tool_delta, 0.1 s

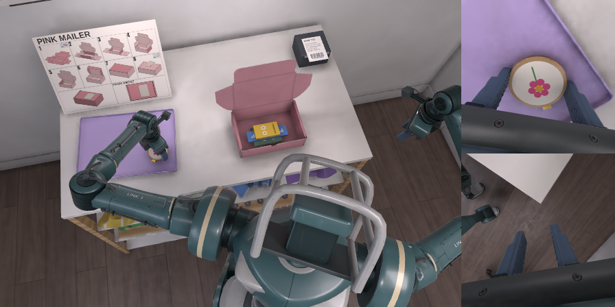R 509 1005 521, -13 99 9, 54 0 84, 35. L -286 1216 563, 0 100 0, 66 0 -75, 74. Base. Camera 2032, -2 91 41, 100 2 0

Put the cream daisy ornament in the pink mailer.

R500500500 L500501474500500500491 B500500500
